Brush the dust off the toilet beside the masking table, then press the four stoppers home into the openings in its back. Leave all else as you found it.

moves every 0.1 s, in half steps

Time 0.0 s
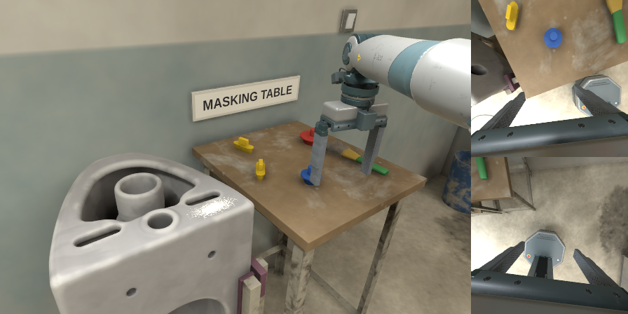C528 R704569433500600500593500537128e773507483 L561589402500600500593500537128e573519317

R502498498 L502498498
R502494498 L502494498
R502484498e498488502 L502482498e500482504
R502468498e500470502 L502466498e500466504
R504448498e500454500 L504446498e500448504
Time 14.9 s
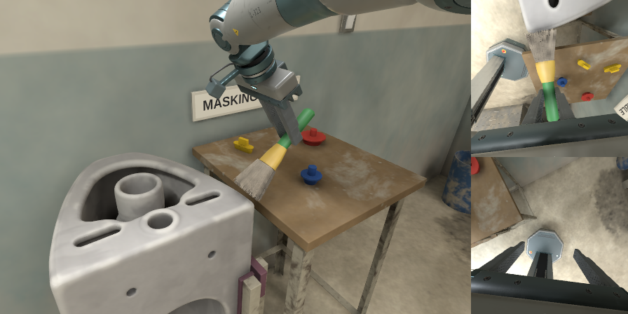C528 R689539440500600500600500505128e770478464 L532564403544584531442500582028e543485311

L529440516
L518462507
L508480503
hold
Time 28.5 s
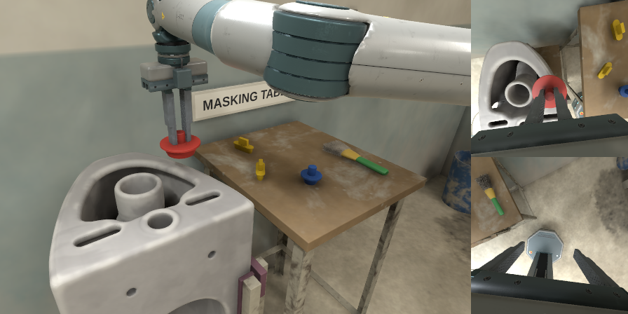C528 R689539440500600500600500505128e771478464 L467574409501600501581499558022e524512345

L397496396
L405510403
L427528424
L452540448
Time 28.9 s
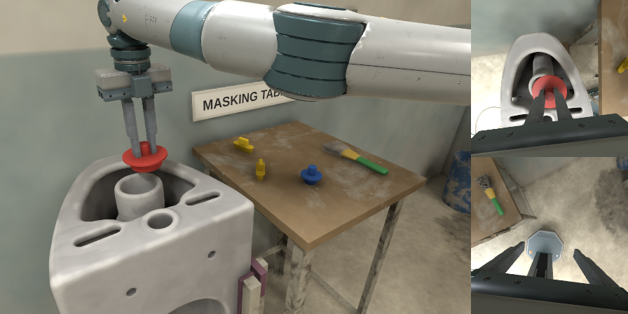C528 R689539440500600500600500505128e771478464 L452575394501600501581499558022e523513347

L476532472
L491518485
hold
hold
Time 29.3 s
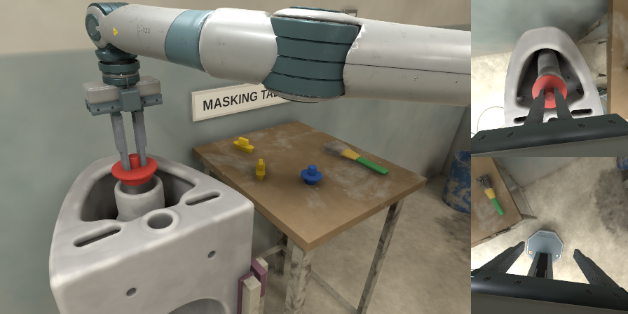C528 R689539440500600500600500505128e771478464 L449579390500600500581500558022e523514347

hold
hold
L504504500504500502500
L508512503508500505500
L508524503
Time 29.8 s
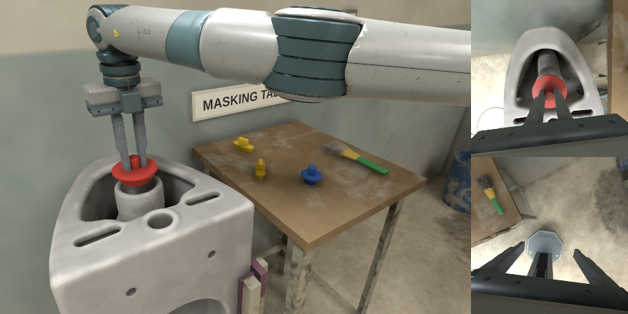C528 R689539440500600500600500505128e771478464 L449580391499600501581500558022e523513346

L506534498
L504542498
L502544498
L502540500
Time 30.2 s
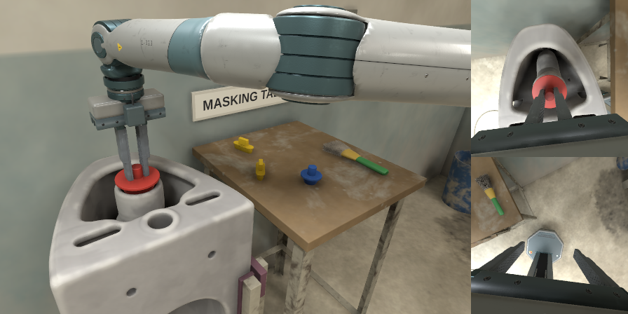C528 R689539440500600500600500505128e771478464 L449586391498600503581500558022e524514344

L504534498
L504530498
L504536498
L502538498
